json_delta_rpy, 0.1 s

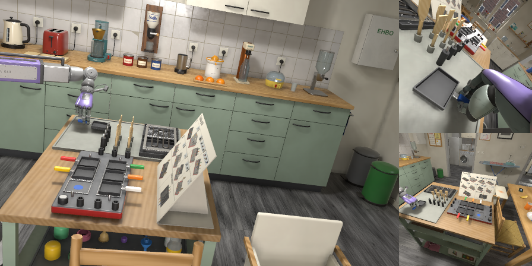R 613 -44 911, 0 0 -100, -21 -98 0, 10, tips 15 34 122, 24 60 122, 5 60 122, -8 29 66, -17 31 57. Base. Camera 460 -1836 1580, 36 87 -34, 93 -32 17

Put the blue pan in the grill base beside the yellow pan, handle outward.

{"arm": {"position": {"x": -0.4, "y": -1.3, "z": 8.0}, "grip": 0.00}}
